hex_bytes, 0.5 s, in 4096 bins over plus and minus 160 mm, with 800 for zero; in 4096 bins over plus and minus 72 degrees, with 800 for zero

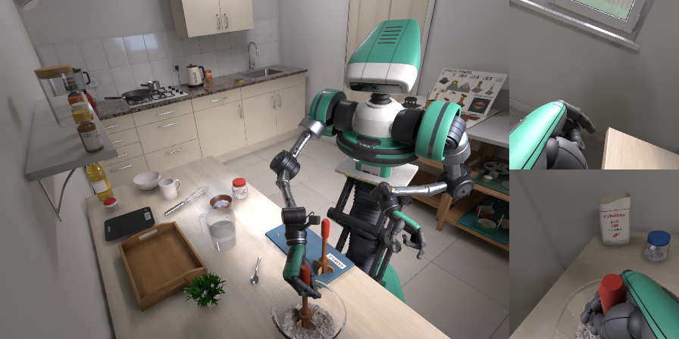R 110 689 506, 54 72 -43, -71 11 -70, 0, tips 15 54 120, 23 46 124, 5 39 119, -10 43 56, -22 42 51. L 427 714 659, -37 57 -73, -89 1 45, 38, tips 15 -10 124, 15 -83 125, 6 -43 74, -10 -40 66, -21 -39 60. Base. Camera 855, -4 49 87, 100 8 0

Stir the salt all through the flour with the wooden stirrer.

87E8DA8CF84D7F17A4FFF8008008008008008008008008008008008008008008008008008008008008009B9800800800800800800800800800800800800800800800800800800
